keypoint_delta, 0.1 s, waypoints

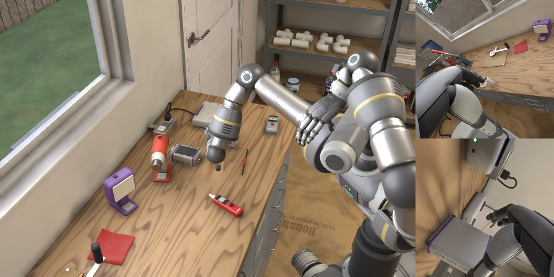R 28 1099 1432, 59 28 75, -79 -1 62, 81, tips 12 -18 100, 17 93 102, 3 97 102, -11 97 98, -24 94 81. L 256 689 899, 0 100 0, 92 0 40, 81, tips 13 10 103, 18 -89 104, 3 -89 105, -11 -90 102, -24 -88 86. Camera 1179, -2 61 79, 100 3 0

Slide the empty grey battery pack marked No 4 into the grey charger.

R510504515500502500500502500t501500500i501503497m500500500r500500500l500500500 L500500500500500500500500500
